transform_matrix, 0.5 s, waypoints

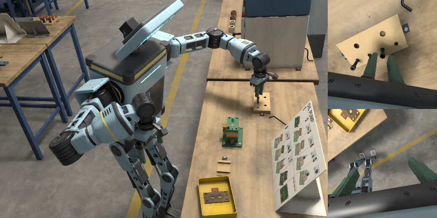R 340 -360 321, -1 0 -100, 0 -100 0, 110. L 485 469 88, 0 -1 -100, -32 -95 1, 23. Base. Camera 956 -1090 1196, -48 65 -59, 85 52 -11
right matrix: 1.000 -0.001 -0.005 0.340 -0.001 -1.000 0.001 -0.360 -0.005 -0.001 -1.000 0.321; gripper: 0.110
left matrix: 0.949 -0.315 -0.002 0.485 -0.315 -0.949 -0.011 0.469 0.001 0.011 -1.000 0.088; gripper: 0.023
base: 0.000 0.000 0.000

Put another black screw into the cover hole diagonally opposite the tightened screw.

left matrix: 0.948 -0.319 -0.021 0.483 -0.318 -0.948 0.009 0.468 -0.023 -0.002 -1.000 0.070
